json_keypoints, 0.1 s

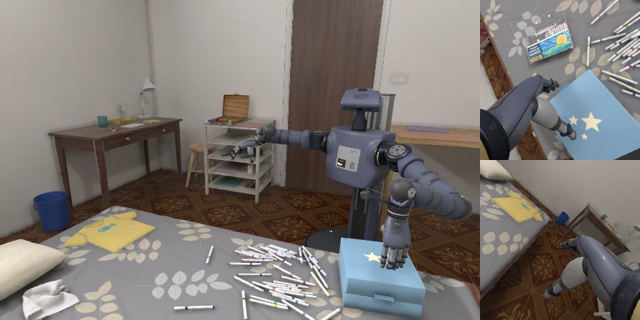R 480 -399 347, 12 -17 -98, 56 -80 21, 96, tips 15 -12 123, 21 106 124, 4 106 125, -13 107 122, -28 104 102. L 496 412 235, -42 -32 -85, -70 -48 53, 96, tips 15 12 123, 21 -106 124, 4 -106 125, -13 -107 122, -28 -104 102. Base. Camera 1401 820 791, -57 -77 -28, -80 60 0
{"right": {"points": [465.2, -378.1, 464.8, 446.8, -352.5, 335.3, 512.3, -445.1, 359.6], "thumb": [15.0, -12.0, 123.1], "index": [21.1, 105.6, 124.2], "middle": [4.0, 106.3, 125.3], "ring": [-12.5, 106.7, 121.6], "little": [-28.1, 104.4, 102.2]}, "left": {"points": [546.6, 451.3, 336.3, 455.1, 384.9, 265.7, 536.3, 440.0, 203.9], "thumb": [15.0, 12.0, 123.1], "index": [21.1, -105.7, 124.2], "middle": [3.9, -106.2, 125.3], "ring": [-12.6, -106.9, 121.5], "little": [-28.2, -104.4, 102.2]}, "base": [0.0, 0.0, 0.000]}

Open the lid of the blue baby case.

{"right": {"points": [465.2, -378.2, 464.7, 446.8, -352.5, 335.2, 512.3, -445.1, 359.5]}, "left": {"points": [561.2, 468.9, 315.2, 468.6, 393.3, 256.3, 539.6, 450.9, 184.9]}}
